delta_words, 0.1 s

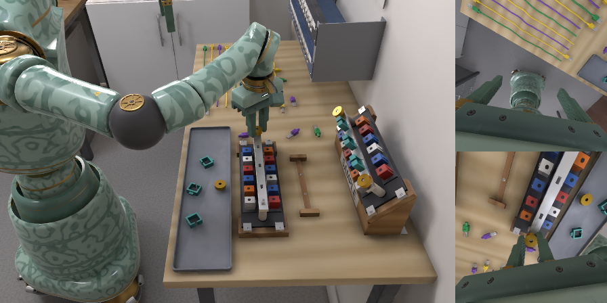R 48 541 682, 0 100 0, -81 0 -59, 23. L -183 397 1004, 0 100 0, 27 0 -96, 110. Camera 625, -3 67 75, 100 4 0

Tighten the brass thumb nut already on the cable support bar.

R right 0 cw 26 close 23 L right 0 tipaway 0
